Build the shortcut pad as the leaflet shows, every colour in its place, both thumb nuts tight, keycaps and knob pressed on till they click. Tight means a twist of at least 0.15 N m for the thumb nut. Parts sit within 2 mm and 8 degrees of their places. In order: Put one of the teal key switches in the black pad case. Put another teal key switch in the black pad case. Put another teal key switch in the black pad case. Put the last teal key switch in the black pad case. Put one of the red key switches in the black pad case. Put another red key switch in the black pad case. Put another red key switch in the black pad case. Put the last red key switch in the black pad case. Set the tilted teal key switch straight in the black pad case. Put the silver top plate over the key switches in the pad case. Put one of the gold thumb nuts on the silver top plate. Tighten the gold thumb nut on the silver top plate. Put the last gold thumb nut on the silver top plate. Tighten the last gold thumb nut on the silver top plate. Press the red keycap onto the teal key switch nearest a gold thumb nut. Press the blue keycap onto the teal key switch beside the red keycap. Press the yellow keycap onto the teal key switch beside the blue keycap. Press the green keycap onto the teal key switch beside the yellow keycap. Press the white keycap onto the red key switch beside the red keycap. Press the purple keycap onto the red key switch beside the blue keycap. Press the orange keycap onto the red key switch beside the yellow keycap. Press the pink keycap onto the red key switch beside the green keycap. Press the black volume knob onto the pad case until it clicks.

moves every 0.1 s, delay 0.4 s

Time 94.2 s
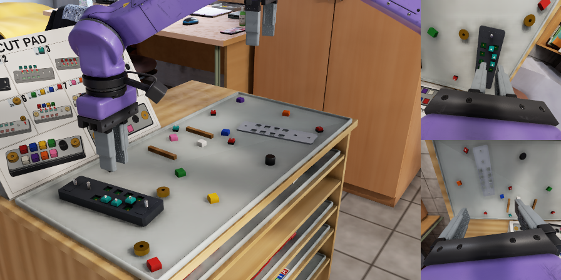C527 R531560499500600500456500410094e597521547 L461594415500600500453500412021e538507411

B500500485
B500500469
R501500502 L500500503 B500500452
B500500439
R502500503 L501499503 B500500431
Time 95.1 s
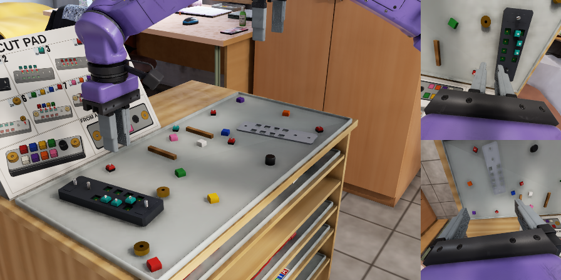C527 R539560512500600500445500416094e611521552 L458594437500600500443500418021e535507424

B500500451
L499500498 B500500465
B500500482
R498500498 L499500497
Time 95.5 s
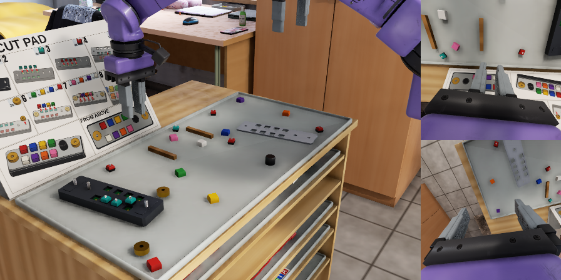C527 R555560533500600500429500429094e634521557 L461594476500600500427500432021e533507447

L499500497
hold
hold
hold
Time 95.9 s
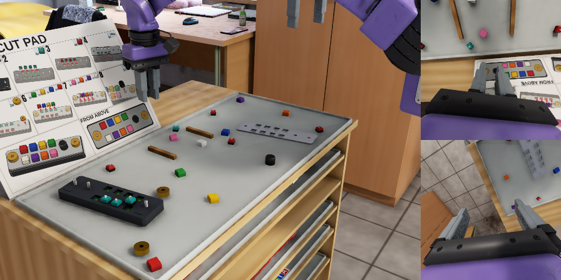C527 R566560542500600500422500438094e647522557 L466594496500600500420500440021e534507459

hold
hold
L508504503500491500500
L518508508500482500500
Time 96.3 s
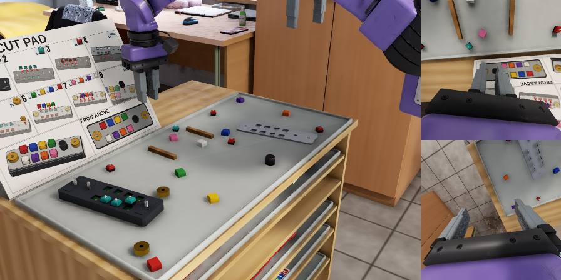C527 R565560541500600500422500437094e646522557 L465594495500600500420500440021e534507459

L527514512500471500500
L532518514500463500500
L532524514500458500500
L529528512500457500500
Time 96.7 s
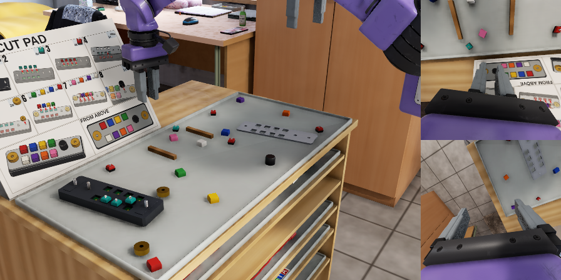C527 R565560541500600500422500437094e646521557 L466594495500600500421500439021e534506459

L522530509500462500500
L514529506500469500500
L507520503500480500500
hold
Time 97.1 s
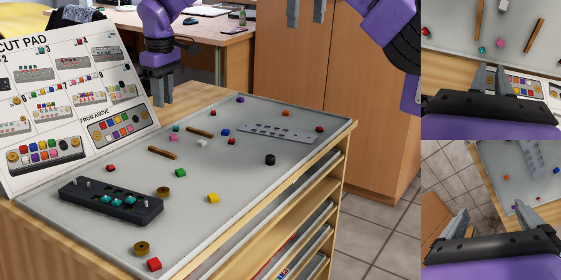C527 R565560541500600500422500437094e646521557 L475600499500600500448500414021e540505464

hold
hold
hold
L500500500
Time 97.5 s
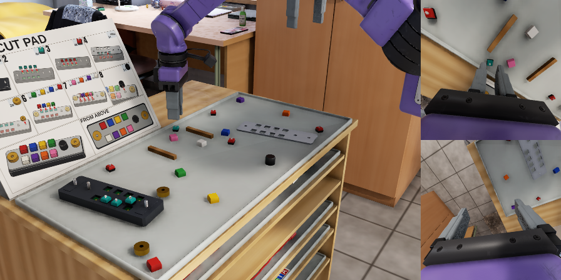C527 R565560541500600500422500437094e646521557 L481609501500600500484500401021e543508469

L499504500500500500496
L499510501
L499516502
L499518502
L499515501
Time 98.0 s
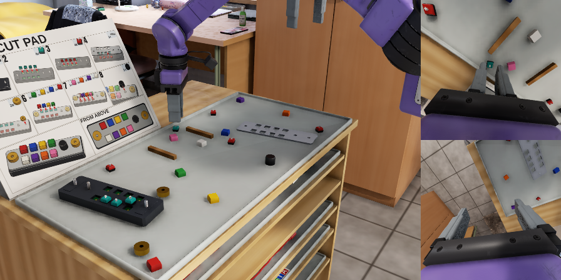C527 R565560541500600500422500437094e646521557 L481610501500600500487500401021e543508470

hold
hold
hold
hold
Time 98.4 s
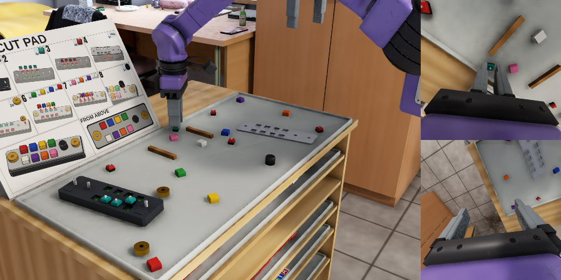C527 R565560541500600500422500437094e646522557 L481614502500600500487500401017e542511470

L500500500500501500483
hold
hold
hold
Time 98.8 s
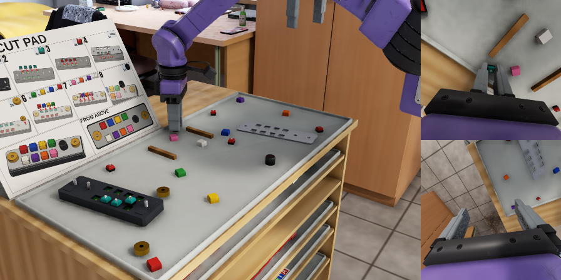C527 R565560541500600500422500437094e646521557 L480616502500600500487500401017e542513470

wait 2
L500490499
L499479497
L496467487500502500500e506478492
L491461474500504500500e504473485
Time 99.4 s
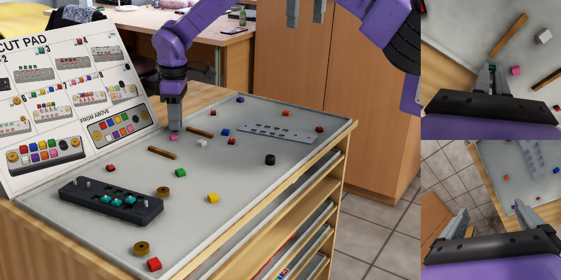C527 R565560541500600500422500437094e646521557 L480616502500600500486500401012e541513470

L485464457500506500500e498472478
L480471445500507499500e492475472
L477481436500508499500
L476488433500508499500
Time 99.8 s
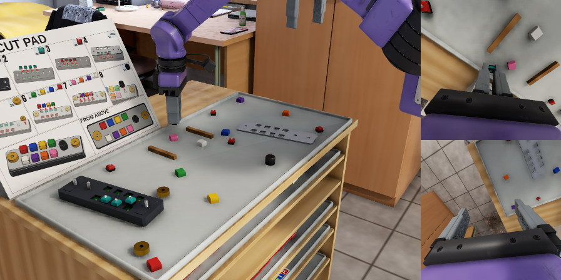C527 R565560541500600500422500437094e646521557 L480609500500600500485500401012e542509469

L476493431500508500500
L476496431499508500500
L476498431499508500500
L476500431499508500500
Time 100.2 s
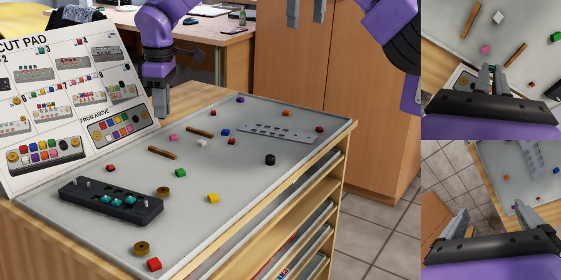C527 R565560541500600500422500437094e646521557 L473600483500600500477500403012e541501461

L476501430500508500500
L476502431500507501500
L476503431500507501500
L476504431499507501500e482512465
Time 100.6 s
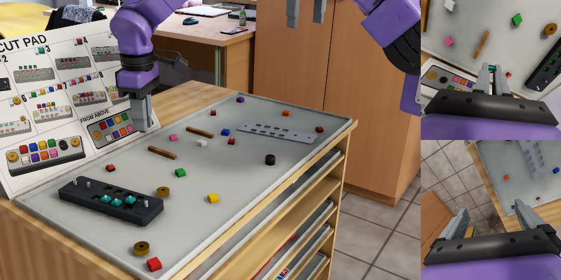C527 R565560541500600500422500437094e646521557 L465599461500600500468500405012e535497450

L477508434499508500500e481517466
L479512440499507500500e482520469
L484517454500506500500e484520475
L489519469
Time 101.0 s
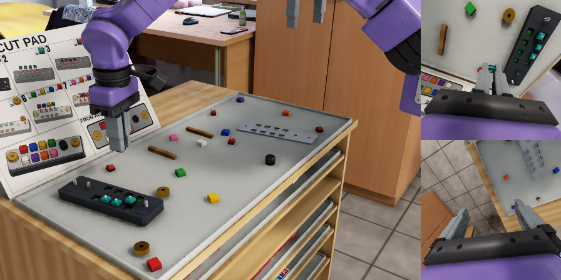C527 R565560541500600500422500437094e646521557 L457599439500600501461501408012e528498437

L494514484500502501500
hold
hold
hold
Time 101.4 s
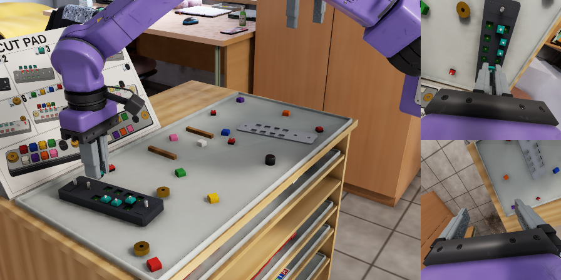C527 R565560541500600500422500437094e646522557 L450603420501600500454501411012e522504427

hold
hold
L501506501
L502511501
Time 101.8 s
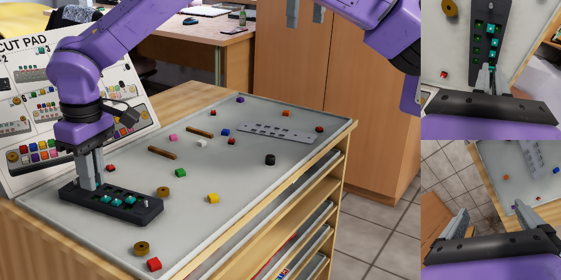C527 R565560541500600500422500437094e646522557 L449606418500600500453500412012e520507425

L502514501
L501513500500501500500
L500512500
L500510500
hold
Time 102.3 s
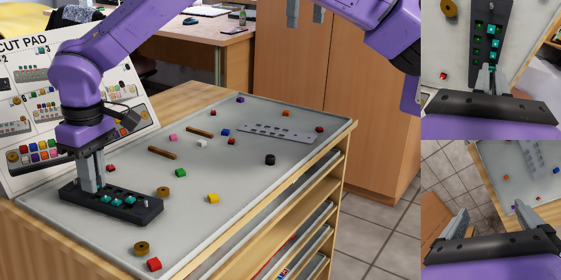C527 R565560541500600500422500437094e646522557 L449608418500600500453500412012e520508425

hold
L500502500
hold
hold
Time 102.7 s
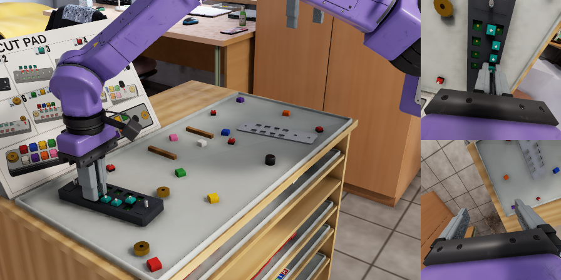C527 R565560541500600500422500437094e646522557 L449612418500600500452500412012e519510425

L500502500500500500514
L500502500500500500509
hold
hold
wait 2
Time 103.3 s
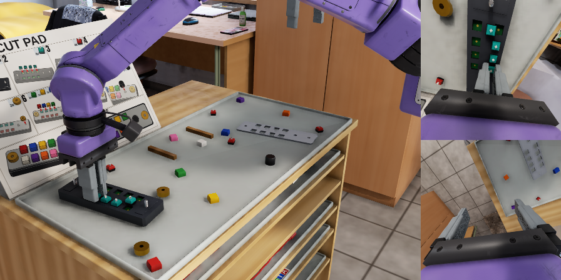C527 R565560541500600500422500437094e646522557 L449612418500600500452500412014e518510425

L500490500
L500480501
L500472506500502500500
L501470513500504500507
L501475530500508500500
L500481546500512500500
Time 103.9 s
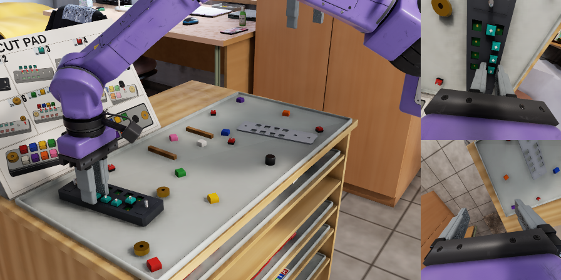C527 R565560541500600500422500437094e646522557 L449612418500600500452500412021e519510425

L500491560500515499500
L499498565500516499500
L499508563500516500500
L500516555500515500500
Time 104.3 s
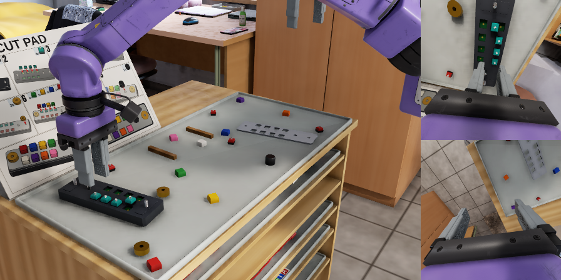C527 R565560541500600500422500437094e646521557 L449603422500600500449500414028e521505426

L500523538500512500500
L500524523501508500500
L500518509501505500500
hold
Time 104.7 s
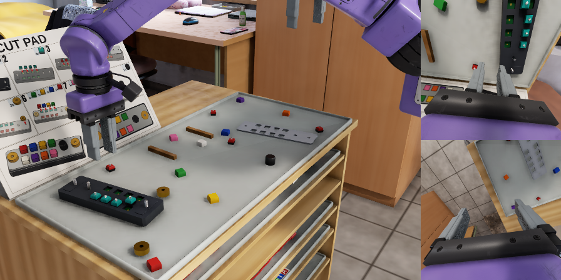C527 R565560541500600500422500437094e646521557 L449602441500600500435500424028e522506434

hold
hold
hold
hold
